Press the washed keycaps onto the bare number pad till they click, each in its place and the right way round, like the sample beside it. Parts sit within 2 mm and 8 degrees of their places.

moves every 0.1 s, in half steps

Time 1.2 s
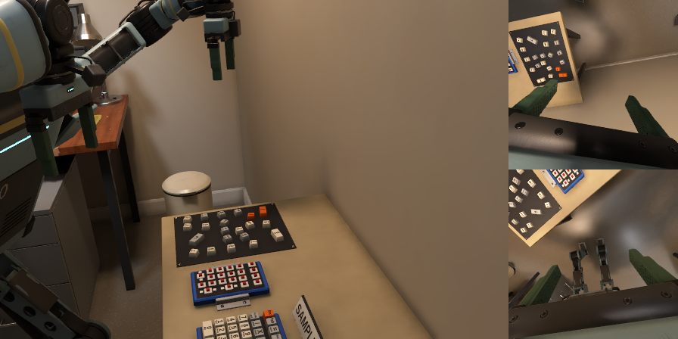C524 R421571430499600500478500402110e399531356 L480560531499600500522500598110e428533582

hold
B500497500
B501491500
B502483500
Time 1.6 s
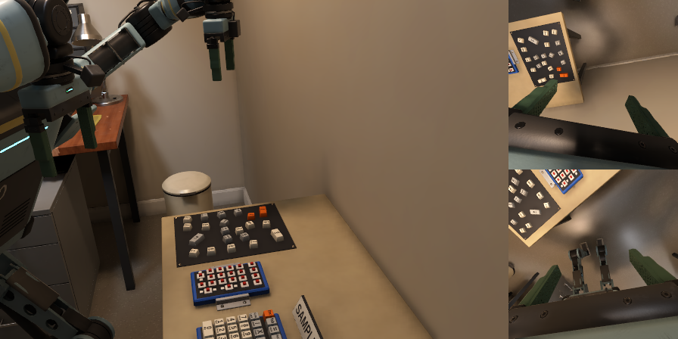C524 R420571428499600500478500402110e399531355 L479560529499600500521500598110e428533581

B503476500
B504471500
B504470500
B504472500
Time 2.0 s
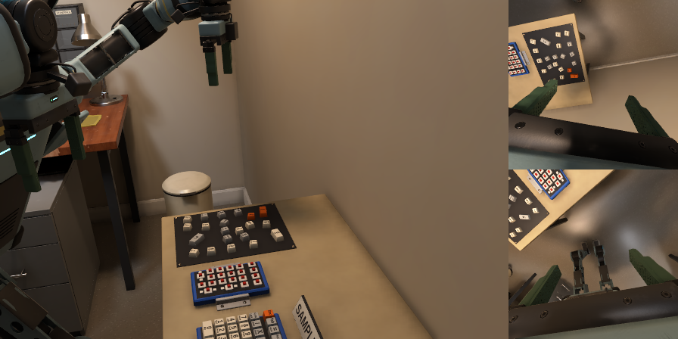C524 R419571415499600500478500402110e398531343 L478560516499600500522500598110e427533569

B503477500
B502485500
hold
hold
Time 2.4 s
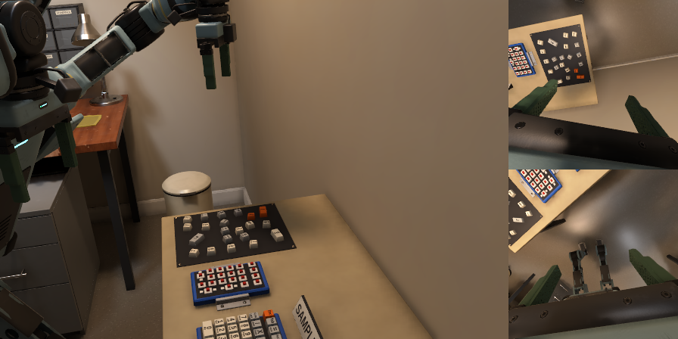C524 R419571409499600500478500402110e397531336 L478560510499600501522500598110e426533562

hold
hold
hold
hold
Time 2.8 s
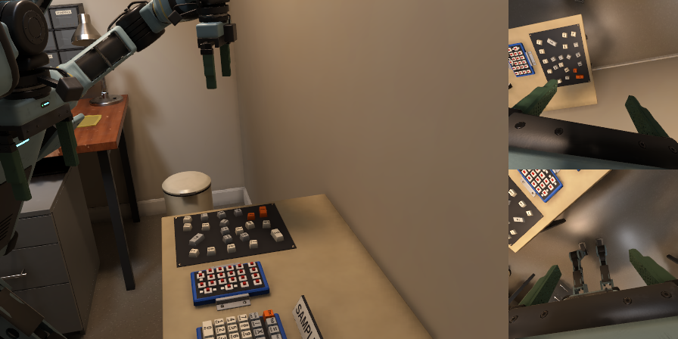C524 R419571410499600500478500402110e398531337 L478560511499600500522500598110e426533562

hold
hold
L489516493500500500460
L479534484500500502460
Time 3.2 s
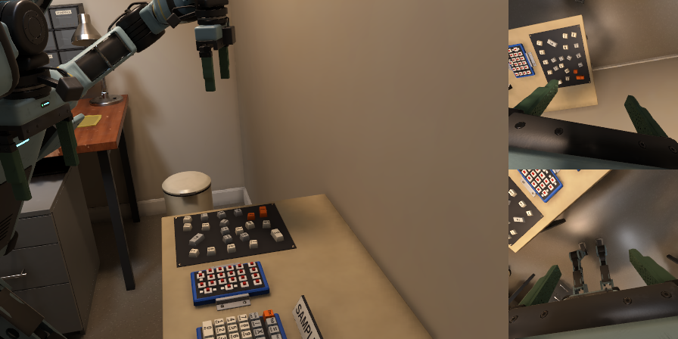C524 R419571410499600500478500402110e398531337 L476562510499600500521500598100e426534563

L466558475500500502460
L457576468500498504460
L453584464500498504460e507538513
L453586464500500504460
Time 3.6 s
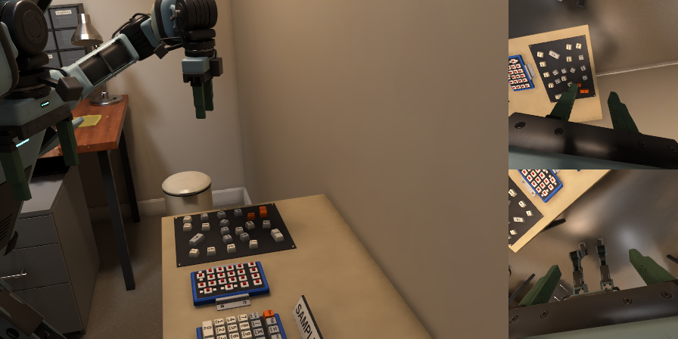C524 R419571410499600500478500402110e398531337 L467579503497600501521499598043e427540566

L455588466500500504472
L457588468
L459590469498498504500e508524501
L461592471e512522495
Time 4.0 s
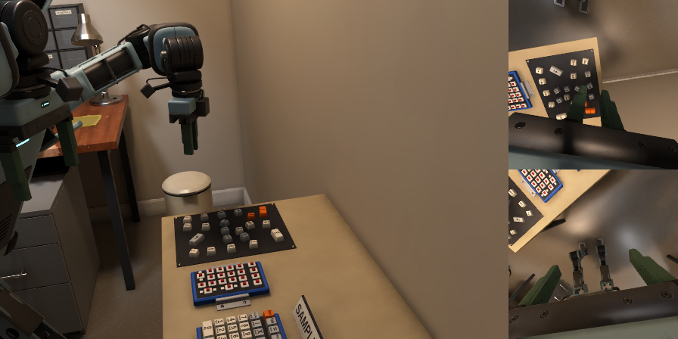C524 R419571410499600500478500402110e398531337 L458598496494600501520500598022e429546567

L466594473500500504500e516526495
L470596477500500504500e519532490
L476594482500500504500e517530492
L483588487500500504500e517530490
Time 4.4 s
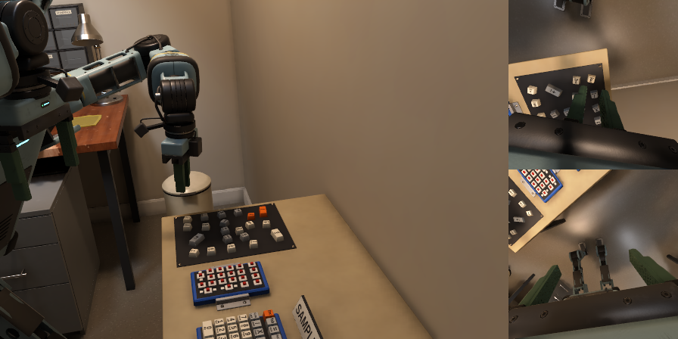C524 R419571410499600500478500402110e398531337 L452619492492600502520500598022e432552565

L489570493e513522491
L496548496
L500522498498498500500
L500508500
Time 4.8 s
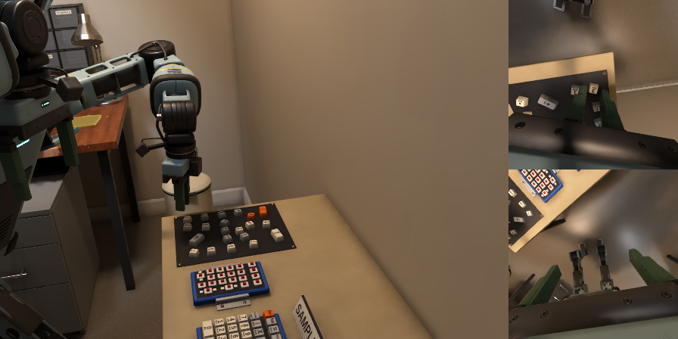C524 R419571410499600500478500402110e398531337 L451628491491600502519500598022e435556563

L500500502500500500500
hold
L500502500
L500522502
L502542502500498500500
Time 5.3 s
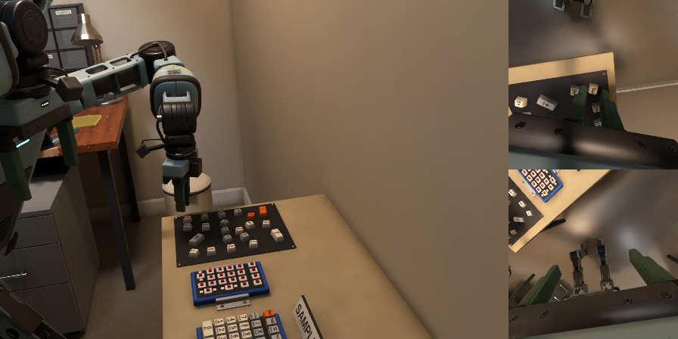C524 R419571410499600500478500402110e398531337 L451630491491600502519500598022e435557563

L502542502
L500532500
L500518500
L500506500
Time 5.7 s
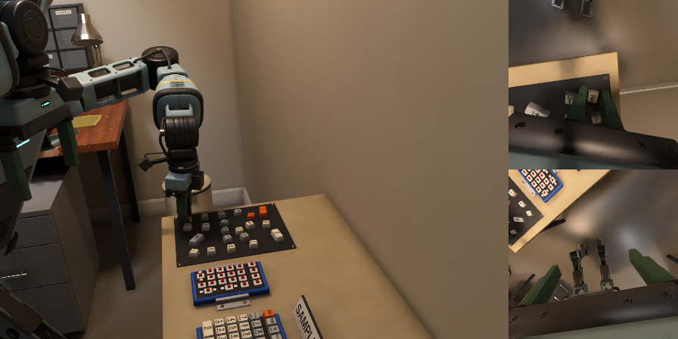C524 R419571410499600500478500402110e398531337 L452637492491600502518500598022e436560563

hold
L500500500500500500493
hold
hold
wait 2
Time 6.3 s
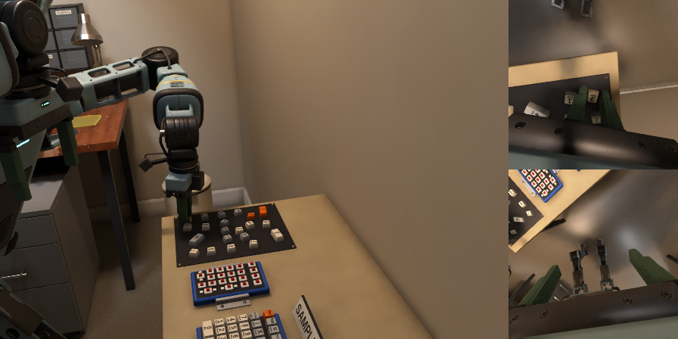C524 R419571410499600500478500402110e398531337 L452637492491600502518500598017e436560563

hold
L500498500500500500497
L500484500
L500470498
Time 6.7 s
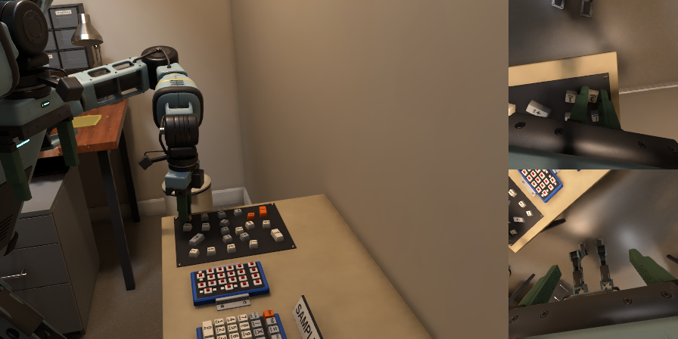C524 R419571410499600500478500402110e398531337 L452635492491600502518500598016e435560563

L506468479500498500500
L514472457500494500500
L524480428500488502500e542476434
L530484405500484502500
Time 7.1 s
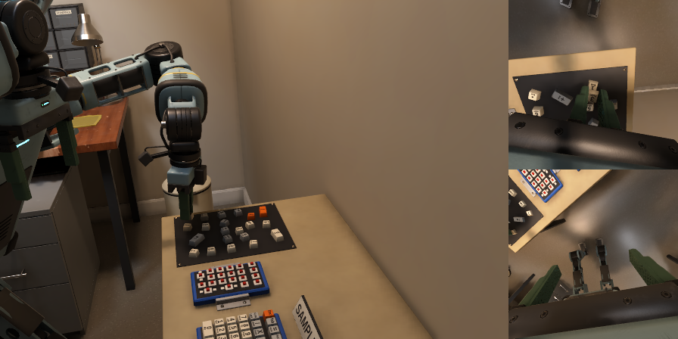C524 R419571410499600500478500402110e398531337 L454630483490600501514500599016e440556556

L533488395500482500500
L535494393500482500500
L535498393500482500500
L535500393498482500500e529500397
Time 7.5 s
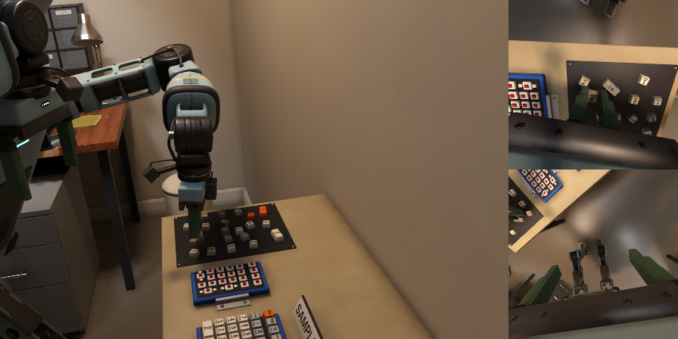C524 R419571410499600500478500402110e398531337 L462628457490599500499499600016e450555534

L535500393498482498500
L535500395500484498500
L533500399500484500500
L530502407500484500500
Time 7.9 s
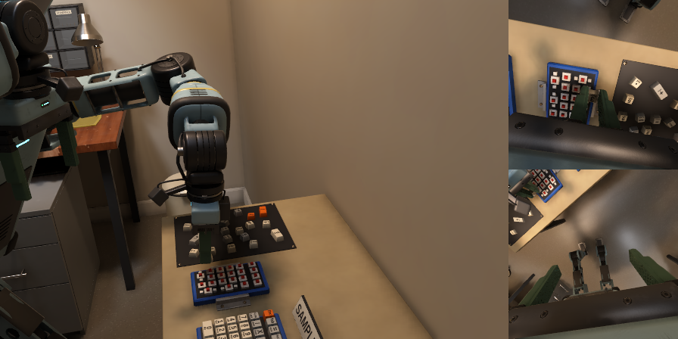C524 R419571410499600500478500402110e398531337 L469628434490599499486500599016e454557511

L524504428500488498500
L518504450498492498500
L510502475
hold
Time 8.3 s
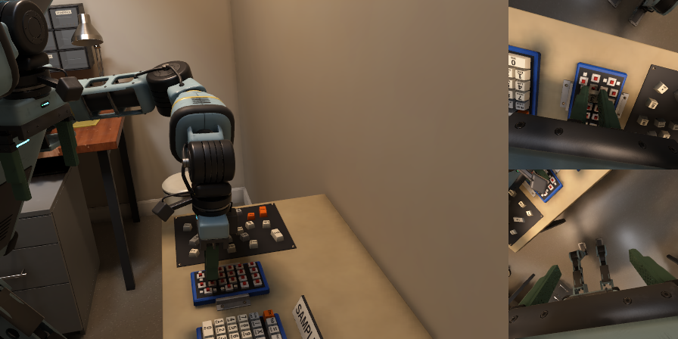C524 R419571410499600500478500402110e398531337 L472628425490600498481500598016e453560499

hold
hold
L496502500
L492508499
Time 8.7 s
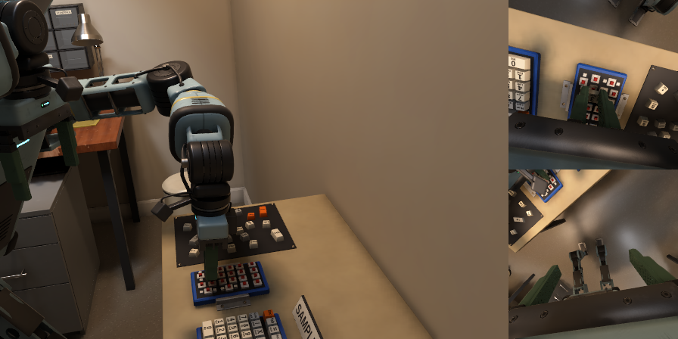C524 R419571410499600500478500402110e398531337 L472629425491600498481501598016e453560499

L494516499
L498520500
L500514500
L500506500500500500506
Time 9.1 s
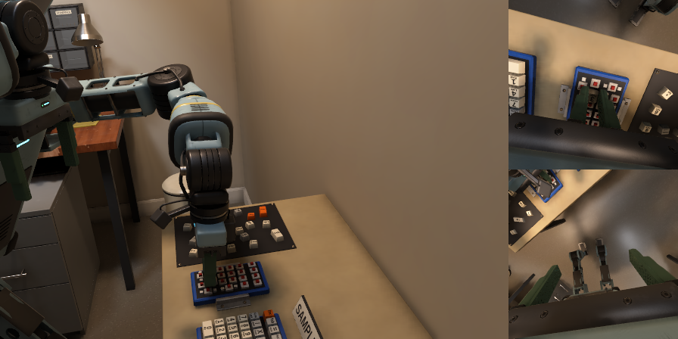C524 R419571410499600500478500402110e398531337 L471632425491600498481500598017e454561499

hold
hold
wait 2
L502492500
L504484502502500498500
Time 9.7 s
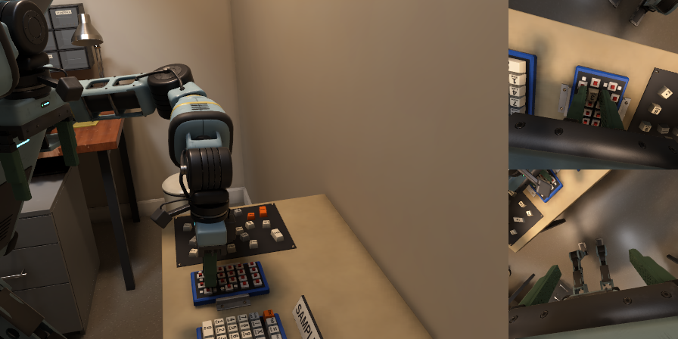C524 R419571410499600500478500402110e398531337 L471631425491600498481500598022e454561499

L506484501503500490500
L504492502502500482500e498472496
L502496500503500486500
L502498500
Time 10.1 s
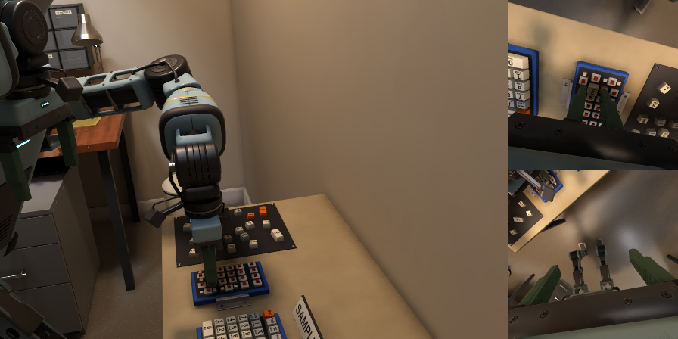C524 R419571410499600500478500402110e398531337 L472629425500600500481500598022e453556499

hold
L500502500500500500486
hold
hold
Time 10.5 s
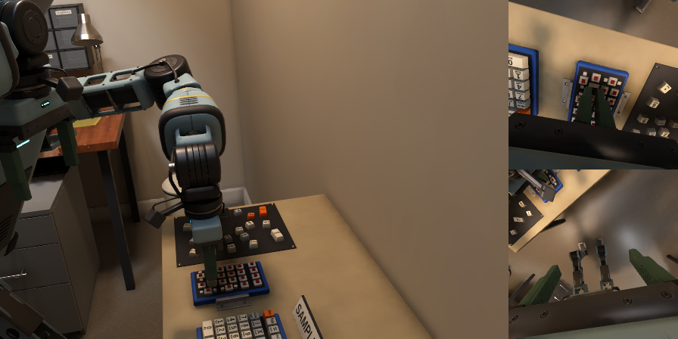C524 R419571410499600500478500402110e398531337 L472629425500600500481500598007e453556499

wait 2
L500508500
L500516500
L500524500
L500530500
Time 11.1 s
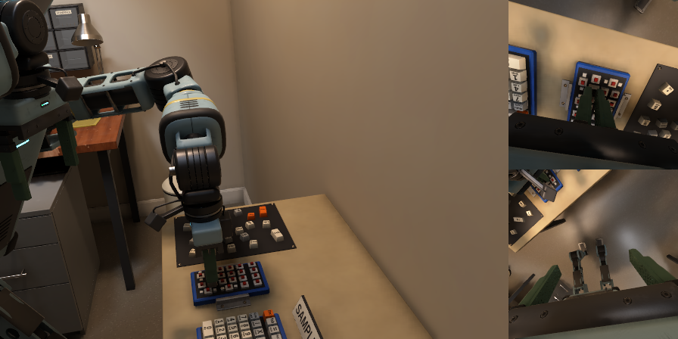C524 R419571410500600500478500402110e398531337 L472631425501600500481500598007e453557498

L500532500
hold
hold
L500508500
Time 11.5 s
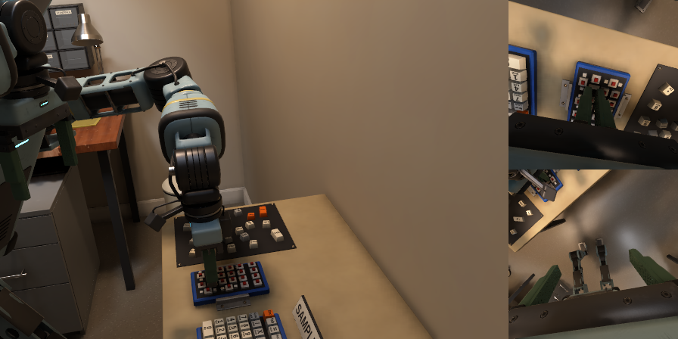C524 R418571410500600500478500402110e398531337 L472631425501600500481500598007e453558498

L498490504500502504515
L492484519499508512500
L482484542498518518500
L470492571497530512500
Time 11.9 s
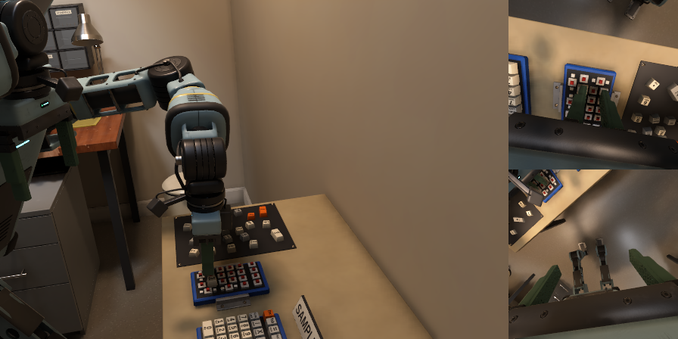C524 R419571410499600500478500402110e398531337 L470629429493600500488500599022e454558503

L460496592498538504500
L458502598500540502500
L460510592502540500500e491492585
L468518573502532500500e490496565
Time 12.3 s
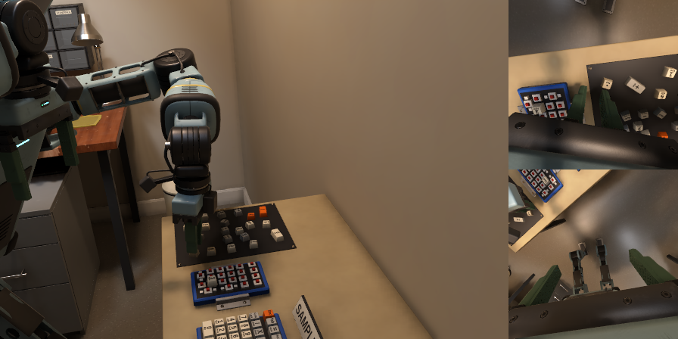C524 R419571410500600500478500402110e397531337 L461630451491600502520500598022e453557523

L476518550500520500500e492502545
L488514525500510502500
hold
L500500500
